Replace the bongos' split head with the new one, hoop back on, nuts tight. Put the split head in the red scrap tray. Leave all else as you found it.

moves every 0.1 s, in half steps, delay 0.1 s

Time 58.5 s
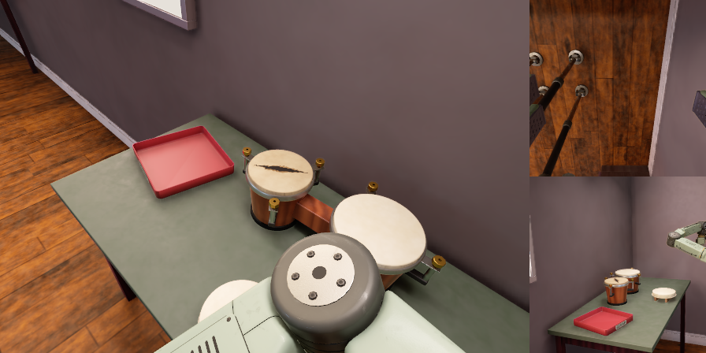C542 R549610199500600500574500432120e522569283

hold
B501500503
B505500513
B509500526
B514501538
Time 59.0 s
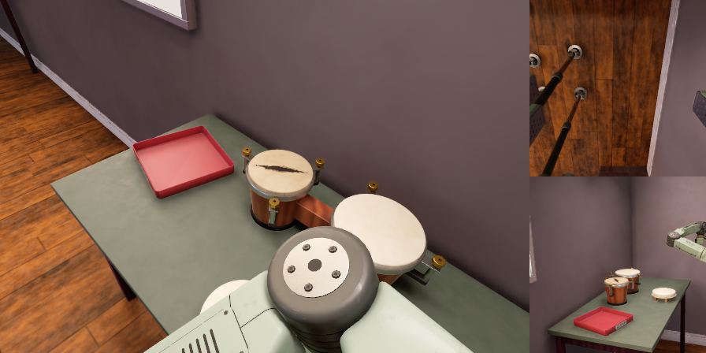C542 R549610203500600500575500434120e521569285

B518502550
B522502560
B524502566
B526502573
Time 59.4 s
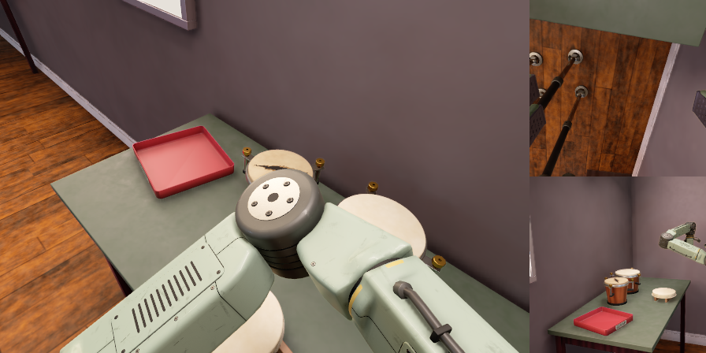C542 R552610230500600500584500446120e513569305

B527503576
B527503576
B527503576
B525502572
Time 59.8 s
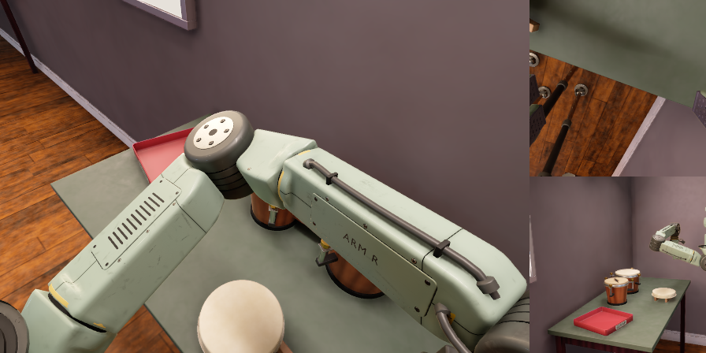C542 R548610270500600500594500466120e494569333

B523502564
B520502557
B517502546
B512501534
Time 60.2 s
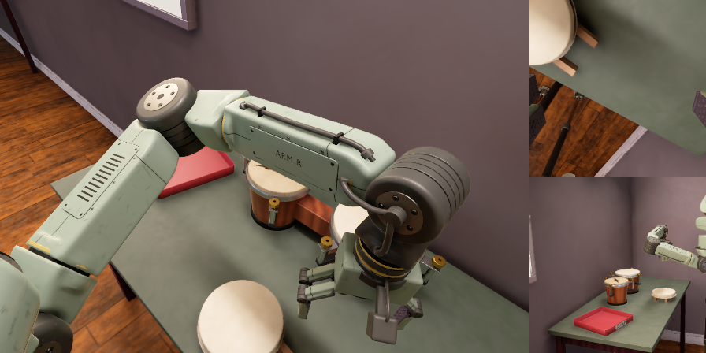C542 R538610301500600500599500483120e472569355

B508500522
B503500510
hold
hold
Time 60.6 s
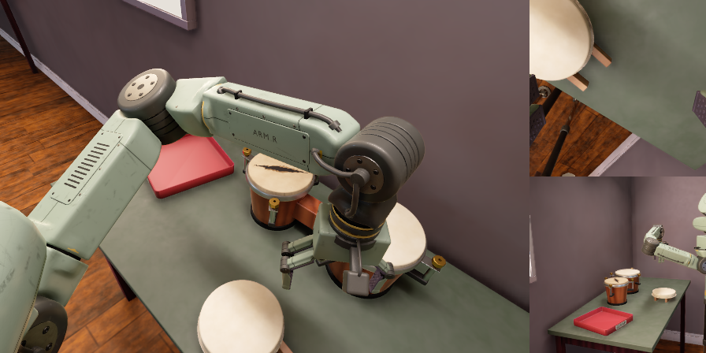C542 R534610310500600500599500489120e462569362

hold
hold
R491500525500506500460
R482498552500514500460
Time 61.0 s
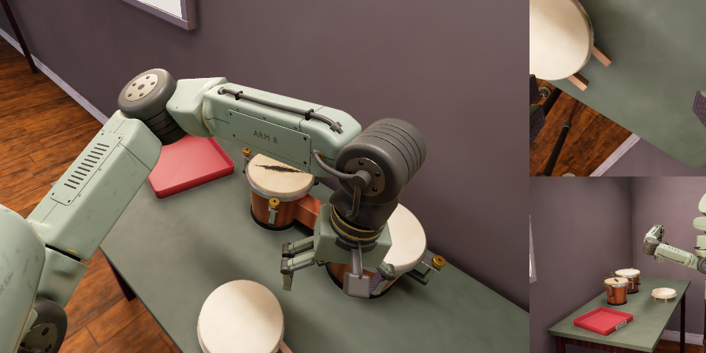C542 R534610310500600500599500488120e463569362

R473498579500526500460
R469498595500538500460e432514526
R465498605500550500460e424502521
R464498604500556500460e425494515
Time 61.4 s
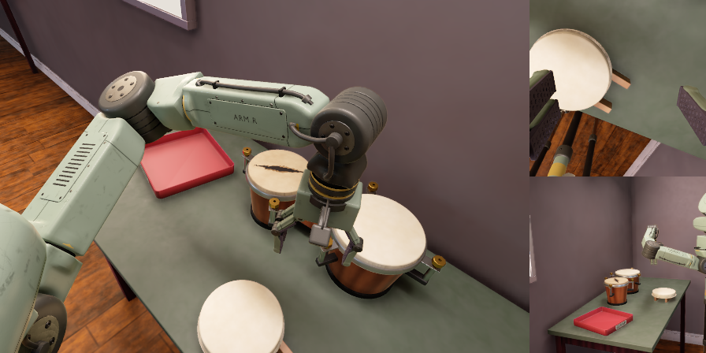C542 R528610327500600500594499467096e452573367

R464498604500562500460e431500511
R464498604502566501462e436498507
R464498606502570501500e440500505
R465498605502572501500e446496501
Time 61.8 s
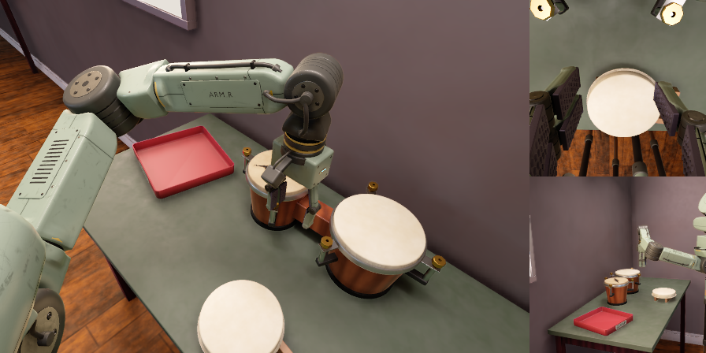C542 R521610349500600500570499429059e437573369

R464500606502576501500e452498500
R464500604500578500500e461504500
R464502604500580500500e464498498
R465504605503580499500e472504500
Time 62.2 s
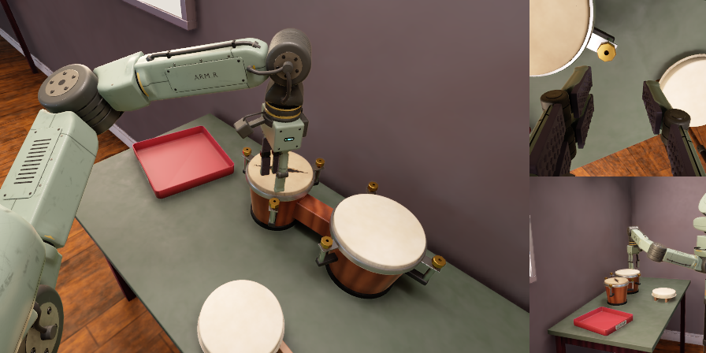C542 R513609371500600499523499403044e427573370

R465504605503582499500e477506500
R465506605501584498500e487498499
R466508603502584501500e491504499
R466510603503586499500e500516504
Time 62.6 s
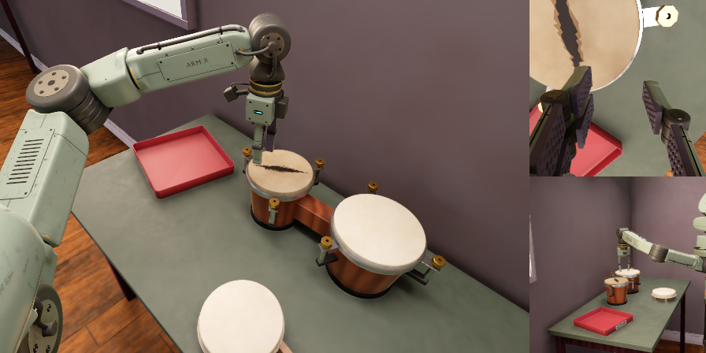C542 R506610393500600499465499406044e422574370

R466518600503586499500e507522508
R469524595503580499500e507526508
R477530572502562501500e506524506
R486532545502542501500e504518505
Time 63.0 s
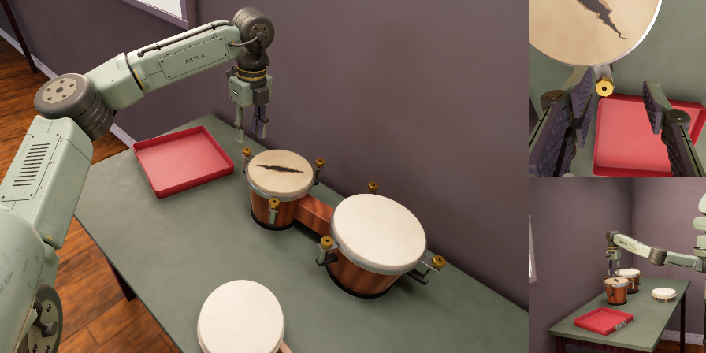C542 R498614414500600499419500441044e423578371

R494520522502522501500
hold
R503500499
hold
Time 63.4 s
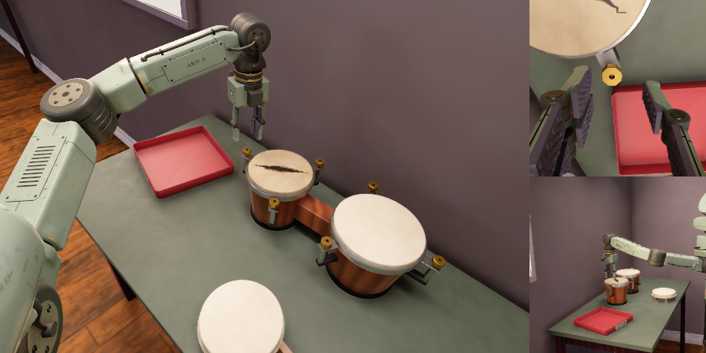C542 R497618418500600499412499453044e424581372

hold
hold
R501516505501500498492
R502536508
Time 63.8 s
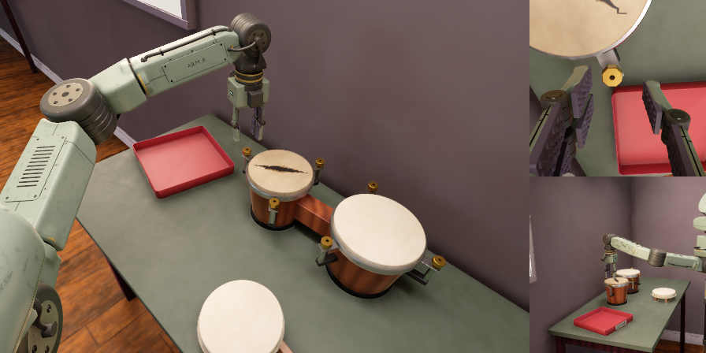C542 R497618418500600500412500453044e424581372

R503548511
R501546510500500500492
R500540507
R500532504500500500482
